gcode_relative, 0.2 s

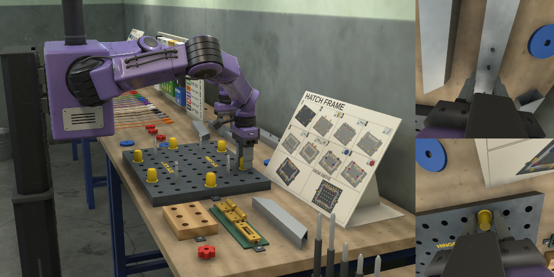R 531 -134 868, 0 0 -100, 4 -100 0, 40. L 638 331 842, 0 0 -100, 100 2 0, 40. Base. Camera -29 -1551 1384, 28 92 -27, 95 -30 -1

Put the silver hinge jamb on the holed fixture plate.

T1 G91 G1 X0.0 Y0.1 Z17.3
T2 G91 G1 X-1.6 Y-4.3 Z21.4 A0.0 B0.0 C2.0 S30.0
